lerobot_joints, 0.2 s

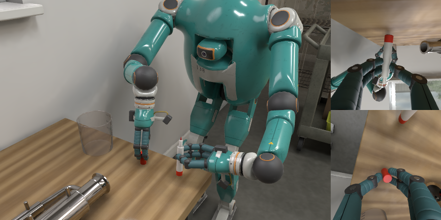R joints 80 16 -33 68 38 -94 23, 620 -4 35, 21 10 -97, 89 38 23, 12, tips 0 -16 146, 12 13 147, -12 13 147. L joints 65 26 7 44 -85 94 -8, 610 129 75, 1 -98 -21, 100 -1 9, 11, tips 0 15 145, 12 -13 146, -12 -14 146. Torso joints 408. Camera 1222 443 570, -76 -46 -46, -53 85 1
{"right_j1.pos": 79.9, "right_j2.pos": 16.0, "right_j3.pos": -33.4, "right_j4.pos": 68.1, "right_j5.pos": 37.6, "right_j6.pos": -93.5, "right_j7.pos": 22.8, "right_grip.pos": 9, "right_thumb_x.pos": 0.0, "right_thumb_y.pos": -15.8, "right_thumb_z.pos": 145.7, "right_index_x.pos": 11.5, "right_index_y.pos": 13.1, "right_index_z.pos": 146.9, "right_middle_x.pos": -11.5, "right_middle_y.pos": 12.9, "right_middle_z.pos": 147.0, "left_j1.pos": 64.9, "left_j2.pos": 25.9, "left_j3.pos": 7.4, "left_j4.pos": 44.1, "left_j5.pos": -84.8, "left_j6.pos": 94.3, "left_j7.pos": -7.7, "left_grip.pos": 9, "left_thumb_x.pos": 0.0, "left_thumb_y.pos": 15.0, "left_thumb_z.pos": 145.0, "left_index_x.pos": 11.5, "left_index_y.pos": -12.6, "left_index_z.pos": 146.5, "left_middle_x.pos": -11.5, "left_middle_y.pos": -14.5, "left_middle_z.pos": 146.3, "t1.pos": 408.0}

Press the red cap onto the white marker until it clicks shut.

{"right_j1.pos": 80.0, "right_j2.pos": 16.1, "right_j3.pos": -33.3, "right_j4.pos": 68.2, "right_j5.pos": 37.7, "right_j6.pos": -93.7, "right_j7.pos": 22.8, "right_grip.pos": 0, "right_thumb_x.pos": 0.0, "right_thumb_y.pos": 0.2, "right_thumb_z.pos": 138.7, "right_index_x.pos": 11.5, "right_index_y.pos": 2.1, "right_index_z.pos": 141.9, "right_middle_x.pos": -11.5, "right_middle_y.pos": 1.9, "right_middle_z.pos": 141.9, "left_j1.pos": 64.8, "left_j2.pos": 25.9, "left_j3.pos": 7.4, "left_j4.pos": 44.1, "left_j5.pos": -84.8, "left_j6.pos": 94.3, "left_j7.pos": -7.6, "left_grip.pos": 0, "left_thumb_x.pos": 0.0, "left_thumb_y.pos": -5.3, "left_thumb_z.pos": 135.8, "left_index_x.pos": 11.5, "left_index_y.pos": 8.2, "left_index_z.pos": 136.5, "left_middle_x.pos": -11.5, "left_middle_y.pos": 2.1, "left_middle_z.pos": 139.4, "t1.pos": 408.0}
